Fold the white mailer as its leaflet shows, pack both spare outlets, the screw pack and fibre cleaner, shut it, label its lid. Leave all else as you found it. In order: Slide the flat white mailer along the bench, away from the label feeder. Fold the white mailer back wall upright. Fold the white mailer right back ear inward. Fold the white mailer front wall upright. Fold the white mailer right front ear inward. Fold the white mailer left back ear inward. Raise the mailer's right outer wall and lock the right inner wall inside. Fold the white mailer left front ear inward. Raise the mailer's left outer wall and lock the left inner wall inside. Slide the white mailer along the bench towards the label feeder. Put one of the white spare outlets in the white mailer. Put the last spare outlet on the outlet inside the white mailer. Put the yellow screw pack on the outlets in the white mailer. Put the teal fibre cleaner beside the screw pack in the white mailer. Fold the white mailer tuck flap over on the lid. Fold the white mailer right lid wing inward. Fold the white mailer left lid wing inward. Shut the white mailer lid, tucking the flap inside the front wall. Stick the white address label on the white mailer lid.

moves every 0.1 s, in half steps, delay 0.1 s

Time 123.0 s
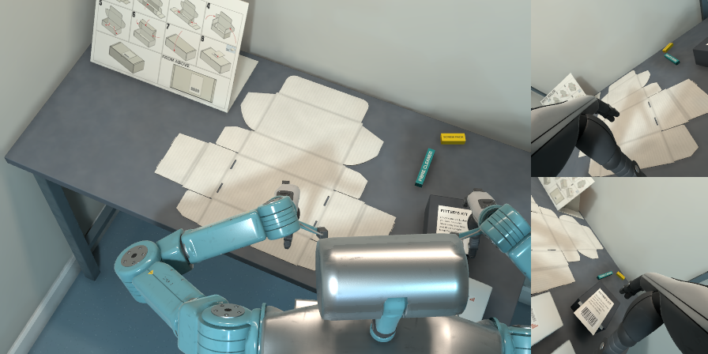C558 R601863443500600500507500600096t515488623i521606624m504606625e647855380 L506870452500600500493500400096t515512623i521394624m504394625e436843409

hold
B499502499
B497509495
B494517489
B490526483
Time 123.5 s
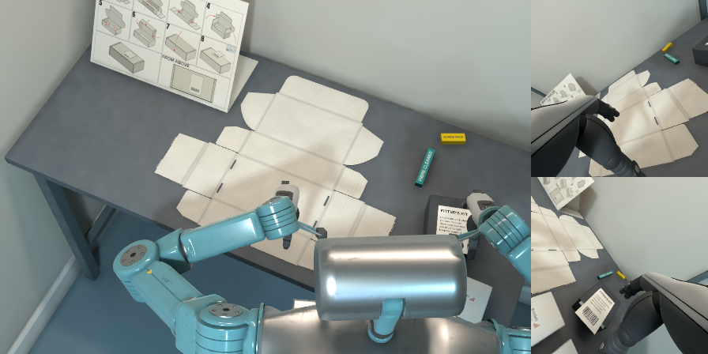C558 R600863442500600500508500600096t515488623i521606624m504606625e645855379 L506870452500600500492500400096t515512623i521394624m504394625e435843409

B487534479
B485541474
B483547470
B481553467
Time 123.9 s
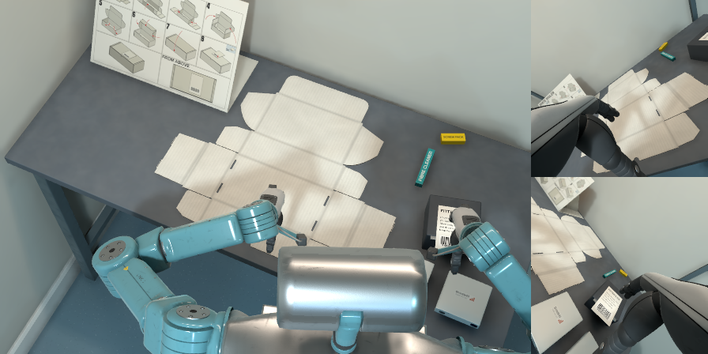C558 R590863432500600500515500599096t515488623i521606624m504606625e633855368 L496870450500600500485500401096t515512623i521394624m504394625e425843412

B480558464
B479561462
B478563460
B477564459
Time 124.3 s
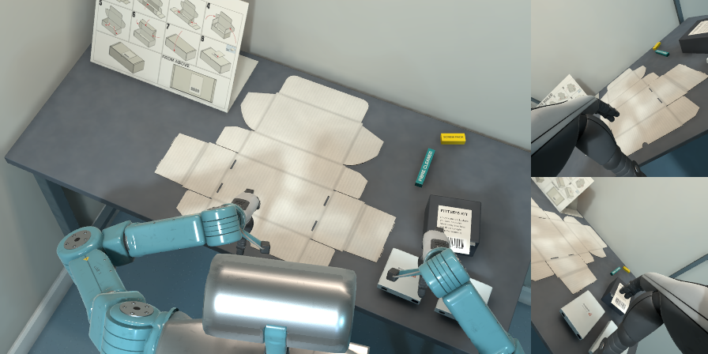C558 R575863421500600500525500597096t515488623i521606624m504606625e609855351 L484870447500600500475500403096t515512623i521394624m504394625e407843417

B477564460
B478563461
B479560462
B480557464
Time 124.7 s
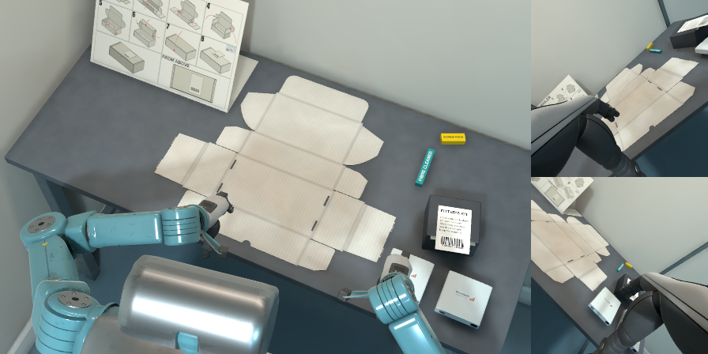C558 R555863408500600500537500593096t515488623i521606624m504606625e580855335 L467870446500600500463500407096t515512623i521394624m504394625e388843426

B482552467
B484546470
B486540474
B488533479
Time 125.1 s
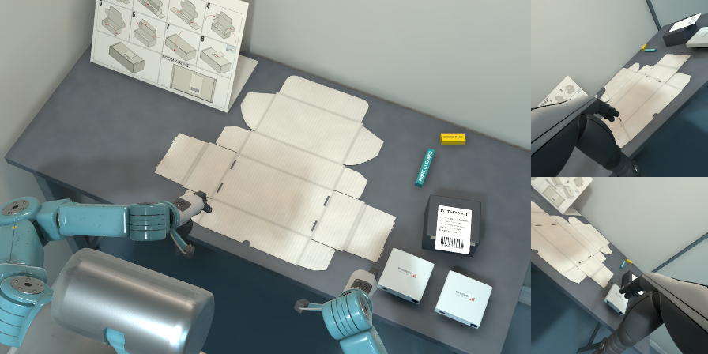C558 R537863400500600500546500589096t515488623i521606624m504606625e555855324 L454870447500600500454500411096t515512623i521394624m504394625e373843435

B490525484
B493517490
B497508495
hold
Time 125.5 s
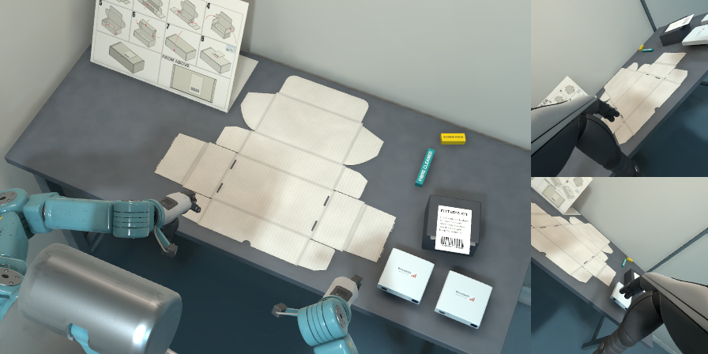C558 R528863397500600500551500586096t515488623i521606624m504606625e542855320 L448870447500600500449500414096t515512623i521394624m504394625e366843440

hold
hold
hold
hold
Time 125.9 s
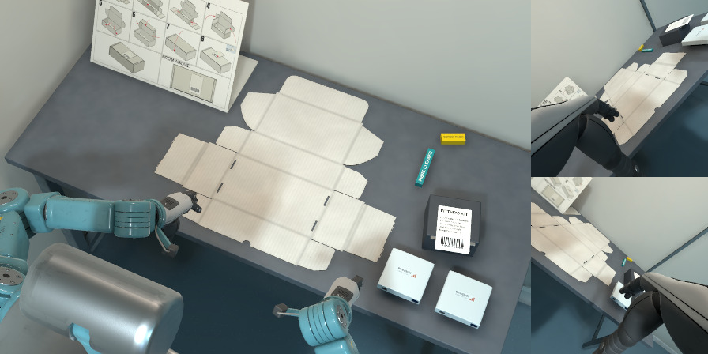C558 R529863397500600500551500586096t515488623i521606624m504606625e542855320 L448870447500600500449500414096t515512623i521394624m504394625e366843440

hold
hold
R500504500 L500504500e501512497
R500516500e497520503 L500518500e505536491
R501532502e496538506 L500534500e508560488
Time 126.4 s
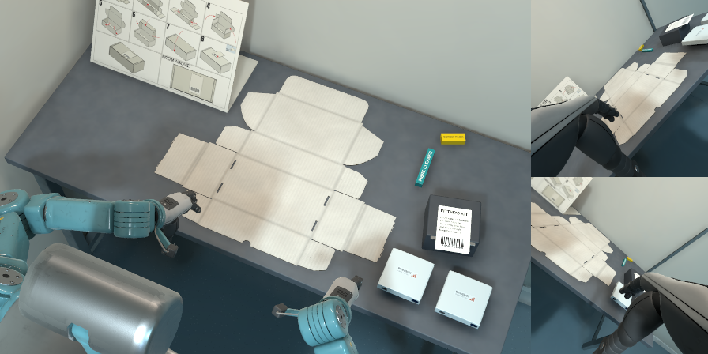C558 R528864397500600500551500586096t515488623i521606624m504606625e542855320 L448871447500600500449500414096t515512623i521394624m504394625e366844440

R501546502e495550504 L501546502e509572487
R500556500e496554500 L501554502e509576485
R500554500498500501500e497552499 L500552500500500500500e508572488
R500546500e500548504 L499546498e508564494
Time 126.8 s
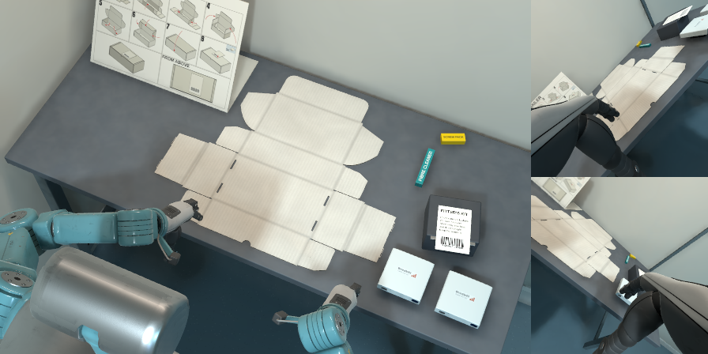C558 R528875397500600500551500586096t515488623i521606624m504606625e541865320 L448882448500600500449500414096t515512623i521394624m504394625e367858437

R500542500e501548506 L500542500e509560496
R500540500e501548506 L500542500e512560497
R500540500e502548505 L502540499e512560497
R500542500e502548505 L500540500e511562495
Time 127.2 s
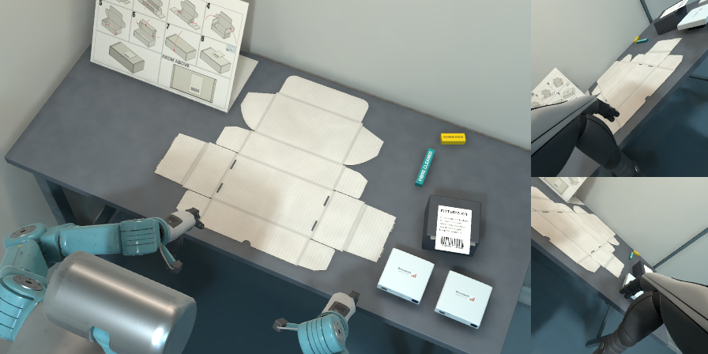C558 R528884397500600499551501586096t515488623i521606624m504606625e541875321 L448891447500600500449500414096t515512623i521394624m504394625e369871435

R501548502e502548505 L500542500e512564492
R502546504498500501500e504548509 L500536500e516566493
R502534504496500502500e507540515 L500522500e522558495
Re503520512 Le516536493
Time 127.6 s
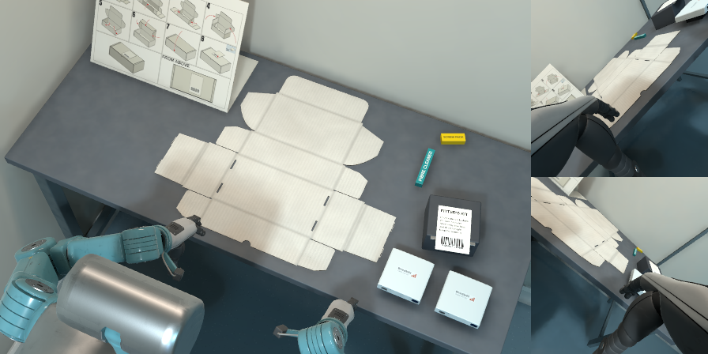C558 R529893397499600498551502586096t515488623i521606624m504606625e541886322 L448899448500600500449500414096t515512623i521394624m504394625e371885434

R500502500
L499500498
hold
hold
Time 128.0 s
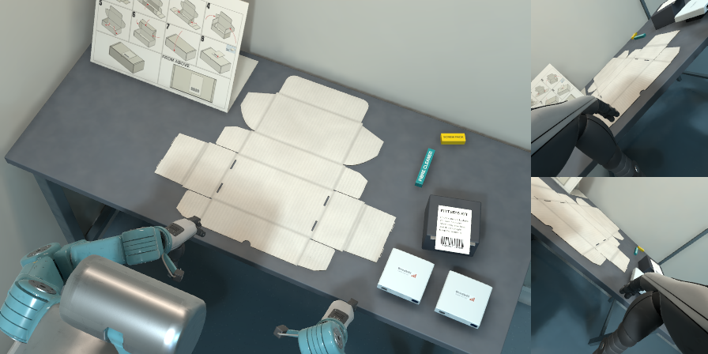C558 R529894397499600498551503586096t515488623i521606624m504606625e542888324 L448899447500600500449500414096t515512623i521394624m504394625e374889433

R509498544507498497500t500503501i500497501m500497500 L508496541507500497500t500497501i500503501m500503500
R518494588515496493500t500508501i500492501m500491500 L514490579515498493500t500492501i500508501m500509500
R521494609516494493500t500512501i500489501m500488500 L517488600516498491500t500488501i500511501m500512500
R523494608518494492500t500512500i500488500m500488500 L519488599516498491500t500488500i500512500m500512500
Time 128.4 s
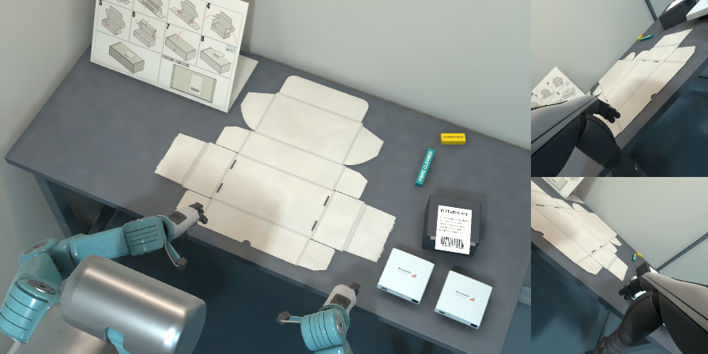C558 R531893406501600502550497587096t515491624i521602625m504603625e541888329 L450898456502600505450505414096t515509624i521398625m504397625e373888435

R522494606518494492500t500511500i500489500m500488500 L518486597516498491500t500489500i500511500m500512500
R522494606518494492500t500501500i500499500m500499500 L518488597516498491500t500499500i500501500m500501500
R523494608518494492500t500510500i500494500m500496500 L517490600517498490500t500490500i500506500m500504500
R523496608520494491500t500503500i500498500 L516492598517498490500t500496500i500502500
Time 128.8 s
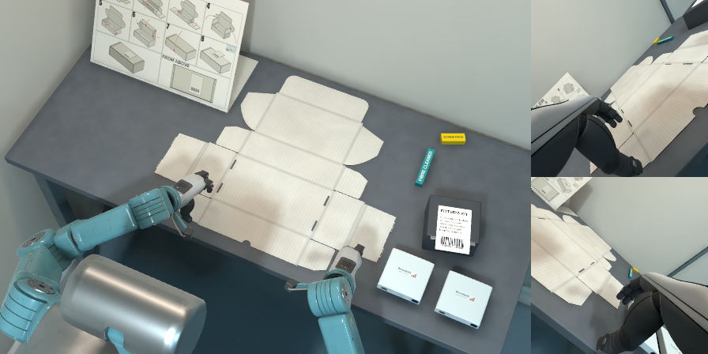C558 R536892432507599516545483587072t515503624i521590626m504590625e540887342 L454895480509598517452519414072t515497624i521410626m504410625e373884438

R523496608520496491500t500504500i500496500m500495500 L516490598517496490500t500496500i500504500m500505500
R523498608518496492500t500503500i500498500m500498500 L518492597517496490500t500496500i500503500m500502500
R526498609518494492500t501515499i500491499m500496499 L519494599517498490500t500485499i500510500m500505500e519486518
R527500607520494491500t500502500i500499500m500499500 L517496600518498492500t500498500i500501500m500501500
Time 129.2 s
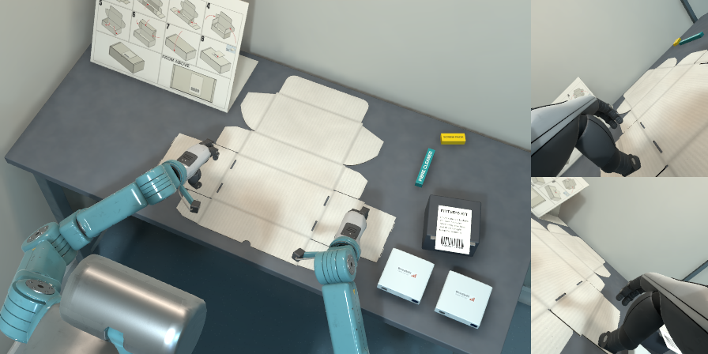C558 R542891456512595528541470586061t515510625i521585626m504586625e536885354 L458893501515595529455532416060t515490625i521415626m504414625e376882441

R527502607520494491500t500497500i500501500m500499500 L514496599518498492500t500504500m500501500
R528504606518494492500 L515500596516498491500
R533510606518494492500 L514504599516498491500
R536516602518494492500 L511512596517498490500
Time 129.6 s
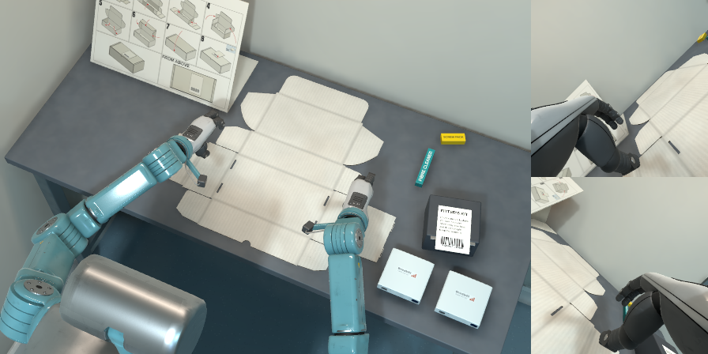C558 R548891479516590540535457583059t515510624i521584625m504585625e532879367 L461892523519590539459544420059t515490624i521416626m504416625e381879445

R535526581516496493500 L504522582516498491500
R535532559515496493500 L499532564512498492500
R535536543513496494500 L497532552511498495500
R523522527509498496500 L499522531507500497500
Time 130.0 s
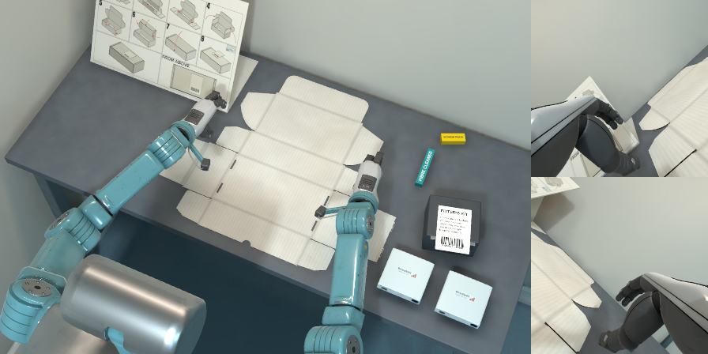C558 R555897495519585550530447579060t515510624i521584625m504585625e527870379 L462897539524584548463554424060t515490624i521416626m504416625e389877447

hold
hold
hold
hold
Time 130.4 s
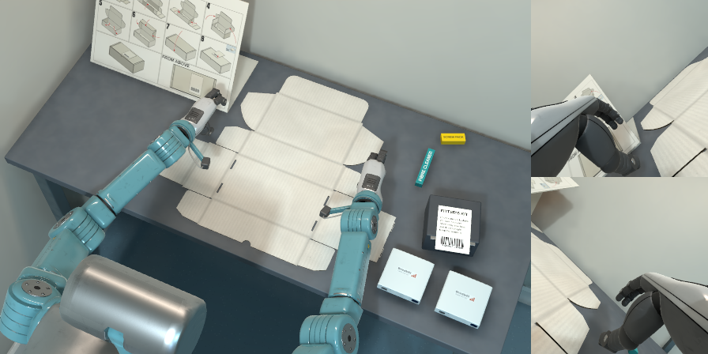C558 R557899497520583553528444578060t515510624i521584625m504585625e524865383 L462899542525583550463556426060t515490624i521416626m504416625e391876447

R500502500
R499516498 L501516497
R497540499 L503542497
R495548498 L504550494
R492534497 L503532492
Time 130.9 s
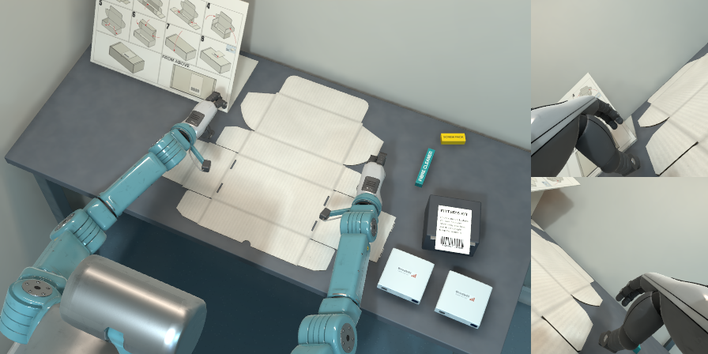C558 R557901497520583553529444578060t515510624i521584625m504585625e523865384 L462901542525583550463556426060t515490624i521416626m504416625e392877446

R489516496 L504514489
R485512496t500498500 L505512487500500500500
R484508485500496500500t501496500 L503510477499508503500t501505500
R480506465500484500500t502494500 L495508460496522511500t502507500
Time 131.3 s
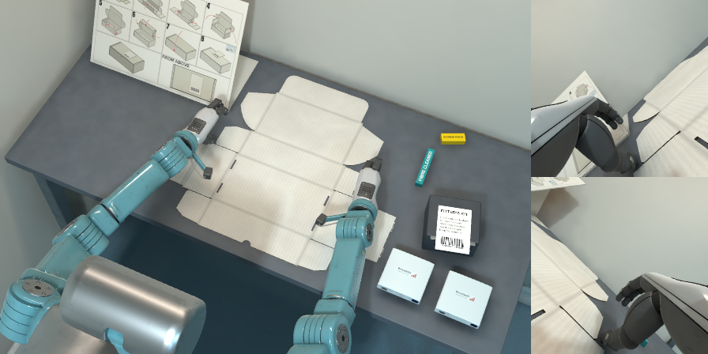C558 R555906496520583553528444578056t514514624i521584625m504585625e521867384 L463906540525583550463556426055t514486624i521416626m504416625e393880444

R473506451500474500500t502493500 L488508449494532516500t502509500
R467508447498468501500t501492500e574518427 L485510443494536516500t501511500
R466508445498468501500t501492500e575500433 L484512441492536517500t501511500e425458519
R468508444498470501500t501492500 L483512439493536519500t501511500
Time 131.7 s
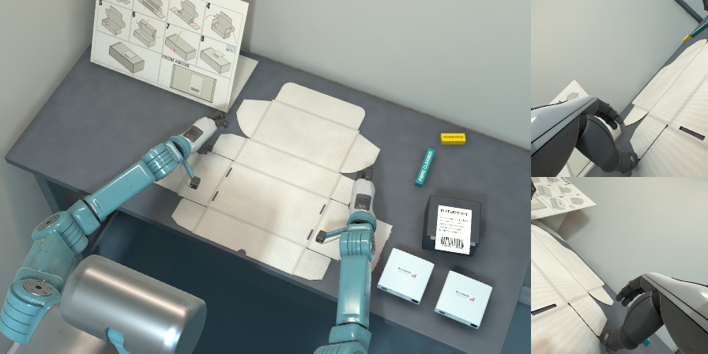C558 R549906488512582556516443581057t515513624i521584625m504585625e532875371 L461907530527586543445551434055t515486624i521416626m504416625e380877446

R459510448499470503500t501491500 L474514444493536519500t501512500
R444510455498468501500 L459516448492536517500t501512500
R432510461498468501500t501491500 L444516455490536518500t501513500
R423510462498468501500t501490500 L437518458490536518500
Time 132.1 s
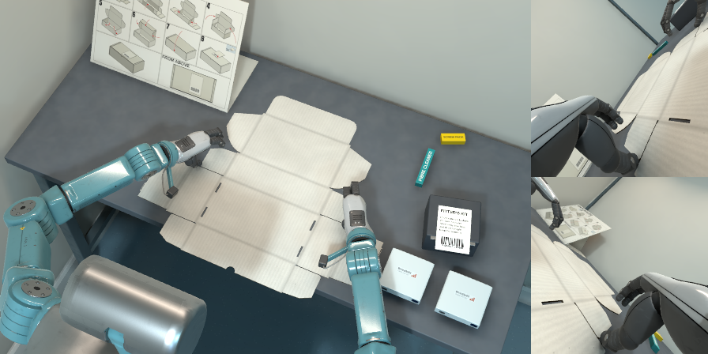C558 R541906478499582557498443582058t515512624i521584625m504585625e544872360 L456907518526591534424540449057t515487624i521416626m504416625e366866450

R422512463496468502500 L433518460491536519500t502513500
R422512463496470502500 L433520458493538519500t502513500
R433514469498476501500t503491500 L441518463493530514500t502513500
R455514479t504491500 L460516474494516507500
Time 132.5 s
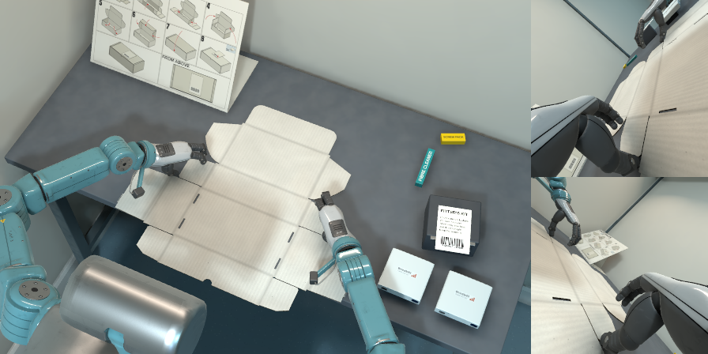C558 R525906471487582555480443580060t513510624i521584625m504585625e551865357 L443908510521595523409528469059t515490624i521416626m504416625e355856450

R476514487 L476516487
Rt505491500
Lt503509499
Rt506491500
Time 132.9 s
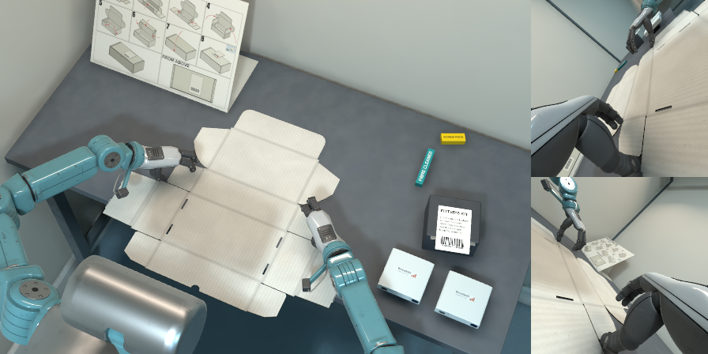C558 R519906468484582555476443579060t513510624i521584625m504585625e551865355 L438908507520596520406525475062t514493625i521416626m504416625e352855448

Lt503508499
R497502499t506491500 L497506497t503507500
R497482503t506491500 L498486501
R501474506495502509500t505487499i500505500m500505500 L506474484500506504500t501498500i500504500m500505500
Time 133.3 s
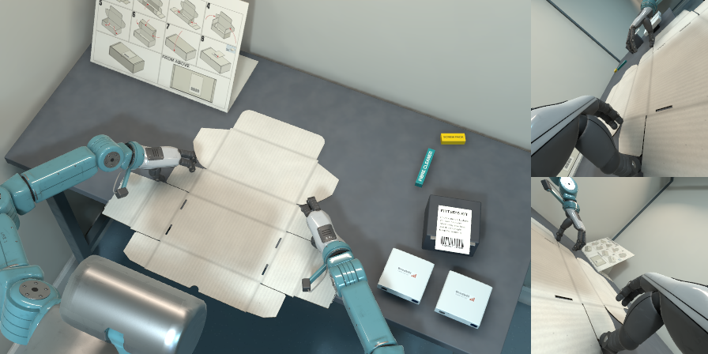C558 R519905468484583554476444579061t516508624i521584625m504585625e551865355 L438908507519596520406524475064t515494624i521416626m504416625e351855448

R507478506488506521500t500495500 L516474453498518514500t499490500
R511494504483510530500t496502500 L522484428497526521500t498488500i500504500
R510500507482512532500t496506500m500501500 L523490421496530524500t499493500i500505499m500503499
R507502506482510532500 L523492421495530527500t500499500i500501500m500501500
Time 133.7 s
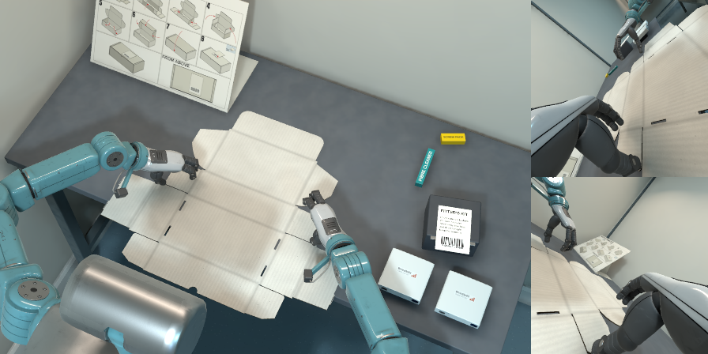C558 R520902469477584550483446583076t519498624i521588625m504589625e553860357 L439904500514598517403517483057t516492624i521419626m504420625e351852449

R509498505482510532500t499503500 L524492423495528527500t500497500i500502500m500501500
R511500504482512532500t499501500 L526494422496528526500t501489499i500506500m500503500
R509502505482512532500 L528498421496530526500t500498500i500499500m500499500e540492519
R509502505482510532500 L531502422496530526500e549494521
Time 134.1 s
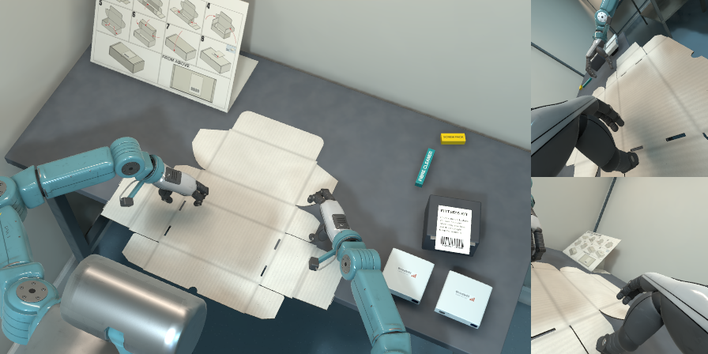C558 R521901470459582540505458591070t516504624i521589625m504589625e552859359 L445902481496599513400496506047t515484624i521423625m504422625e357851452

R510502507482510532500 L533508423495528527500i500496500m500498500e560500521
R511502506482512532500 L537516426495528527500e568506519
R509502505482512532500 L541522431495528527500
R509502505482510532500 L531526448500522520500
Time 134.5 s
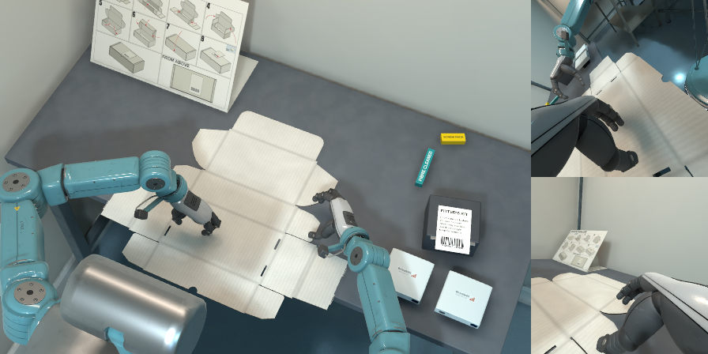C558 R522901471444576534519472594070t515504624i521589625m504589625e550861361 L450903467482598513405479525049t515485624i521421625m504421625e369851456

R509502505482510532500 L514524474509510505500
R509502505481512531500 L500520487518502492500
R508502503481512531500 L493516490527500488500
R511504504482512532500 L491516491533500485500
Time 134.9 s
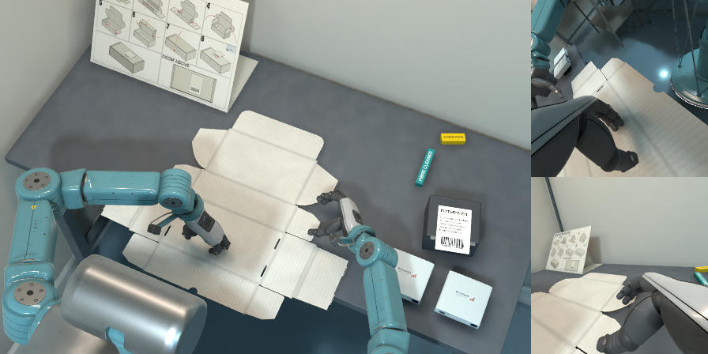C558 R524901471428564529532493594070t515504624i521589625m504589625e548862364 L455908458476595521411470535049t515485624i521422625m504421625e375853457

R509504505482510532500 L491516491535500484500
R507504506482510532500 L492514493525500488500i501498501
R507504506481512531500 L497510497511500495500
R508506503481512531500 Li501497501m500499501
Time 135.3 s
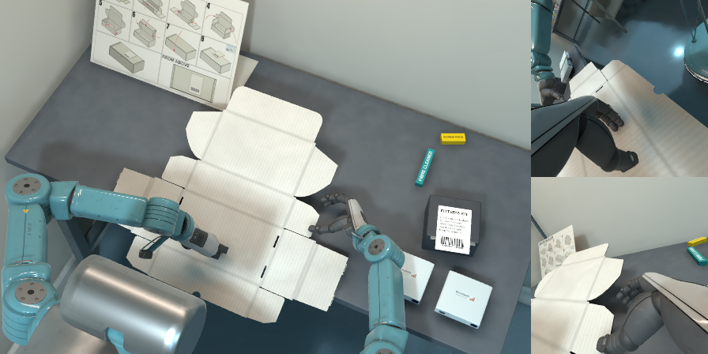C558 R525901472418551527538512592070t515504624i521589625m504589625e545863367 L454910456485590541408472529049t515485624i521422625m504421625e369855455

R508504503482510532500 Li501496500
R506504504482510532500
R506504504482512532500 Li501495500
R508504503481512531500
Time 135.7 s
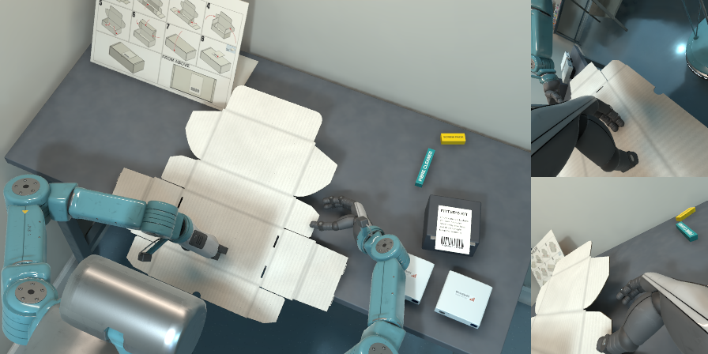C558 R526901473410532529539536584070t515504624i521589625m504589625e542864370 L455910456487589543408473528048t515485624i521423625m504422625e369855455

R508504503481510531500 Li501495500m499498501
R492502510487508524500 Li501494500
R465502520492504512500e487498515
R446502527e487498515 Lm500497501
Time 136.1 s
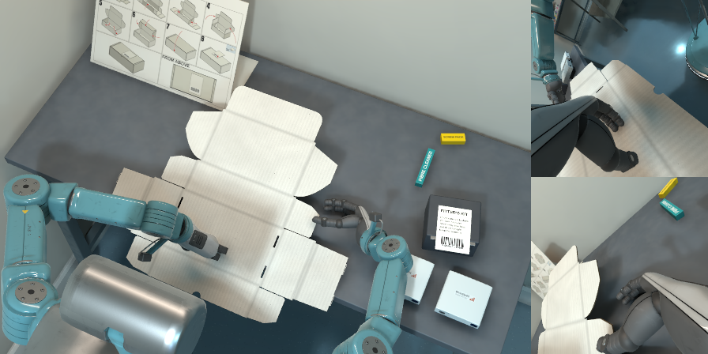C558 R527901474407516533536555576070t515504624i521589625m504589625e539864373 L455910456487589543408473528049t515485624i521422625m504422625e369855455

R441500529e484500514 Li500495501
R439500530e479500516
R441500529 Li500495501
R454500523
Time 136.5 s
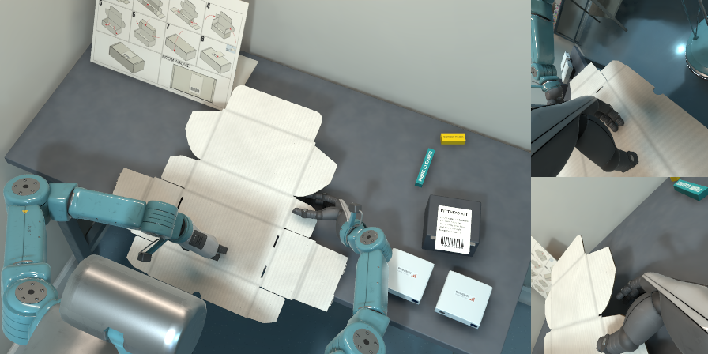C558 R514901480407515533535556575070t515504624i521589625m504589625e535864376 L454910456487589543408473528049t515485624i522421626m504421625e369855455

hold
R495502502 Li499495500m501497500
hold
hold
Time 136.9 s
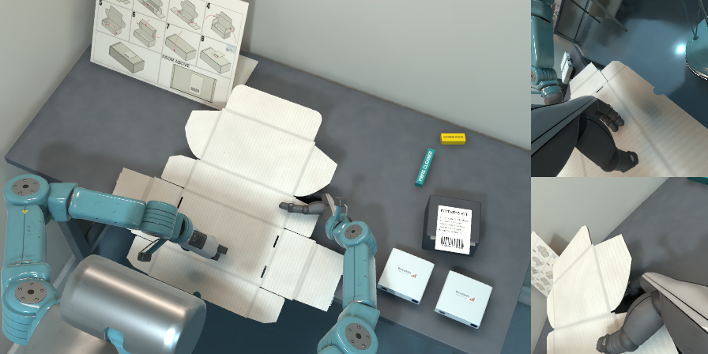C558 R508901482407515533535556575070t515504624i521589625m504589625e533864378 L454910456487589543408473528049t515485624i521421626m504421625e369855455

R503500501
hold
Re492514497
Li500494500
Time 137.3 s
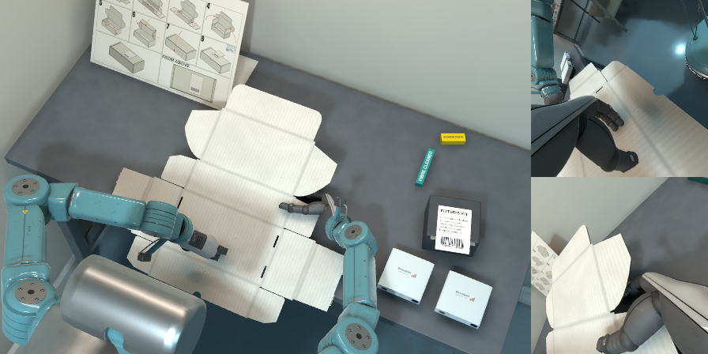C558 R508901482407515533535556575070t515504624i521589625m504589625e533864378 L454910456487589543408473528050t515485624i521421626m504420625e369855455

hold
hold
L500500509488498508500
L502494514474498514500
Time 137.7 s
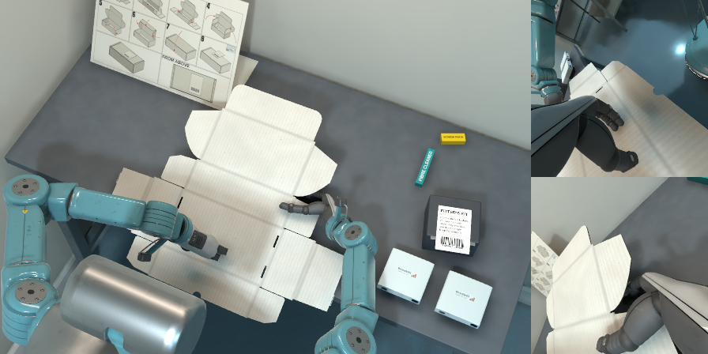C558 R508901482407515533535556575070t515504624i521589625m504589625e532866378 L454910456487589543408473528050t515485624i521421625m504420625e369855455

R501502502 L508488523472500515500m500498501
L512484532477502513500i500496500
L515480537480502509500i500499500m499500501
L516478535482500508500i500504500m499501500
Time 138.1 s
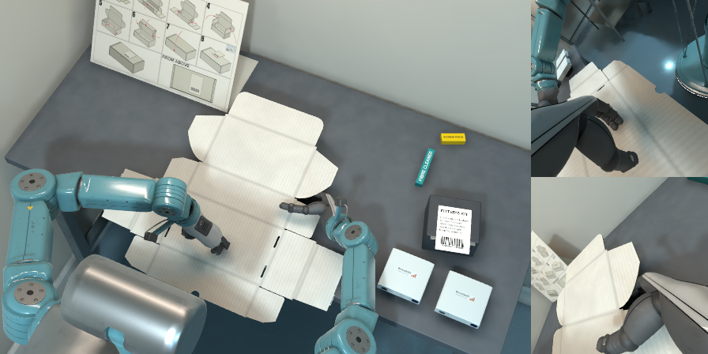C558 R508901483407515533535556575070t515504624i521589625m504589625e532866378 L455907459478594527411470534053t515485624i521416626m505418626e374852457

L521486541489500505500i500505500m500502499
L526498552m500502499e537490505
L527506558
Ri500501500 L523508555
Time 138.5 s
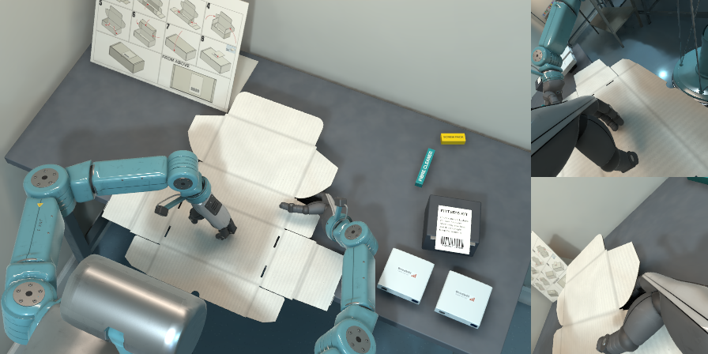C558 R508901483407515533535556575070t515504624i521589625m504589625e532865378 L460905468475595518412469537051t515485624i521420626m504420625e382850459

L512516536
L499526516
L490536507m500498501
R499496498504500498500i501498500 L485540507
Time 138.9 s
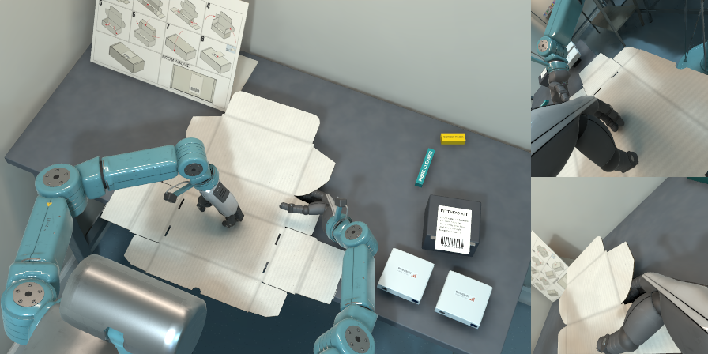C558 R508901482407514533535556575071t515504624i521591625m504589625e531865378 L463907476475595518412470538049t515485624i522422625m504421625e387851459

R493488484512500492500 L485536507m501500500
R484480465519498485500i501496500 Li499496501m500499500
R479482455524496480500 Li499495501m500499500
R477486454524496480500i500493501 Lm500499500
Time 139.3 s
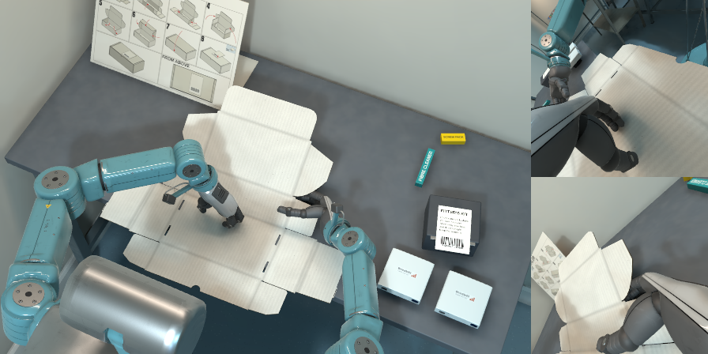C558 R507899479407517534538549579073t515504624i521594625m504589625e537867372 L463908476478596518412473538048t515485624i521424624m504421625e386852458

R476490458525496482500i500492501 Li499494502
R479492463527498483500i500491501 Li499493502
R478496466528498485500i500491501
R477498464527498488500i500491501 Li500492502
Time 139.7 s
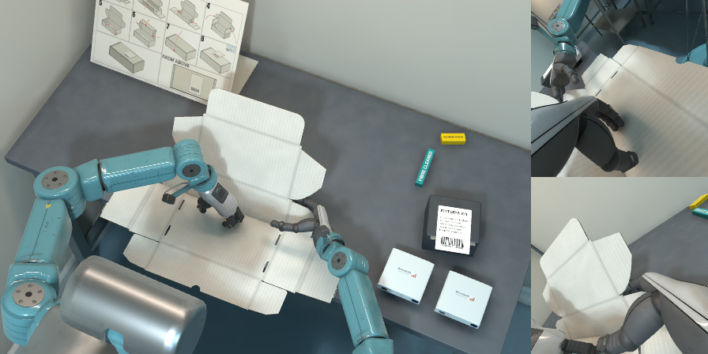C558 R503896470410523536542527587072t515504624i522593625m504590625e545870360 L463908476478596517412473538048t515485624i521424625m504420625e386852458

R477500464527498488500 Li500491502
R478504466527498488500i499492500
R484504479516498493500 Li500490501
R490504493505498498500 Li499489501
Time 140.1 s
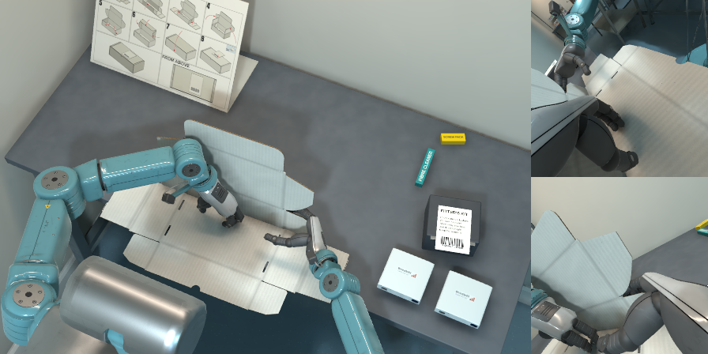C558 R500895464412524540543507590071t515504624i522589626m504590625e545877351 L463908476478596517412473538048t515485624i521424625m504420625e386852458

Rm500499500
R497504503498498501500t500504500i500496500 Li499489501
R505504522485498507500 Li500488500
R515506544473498512500t500514500i500491500m500496500
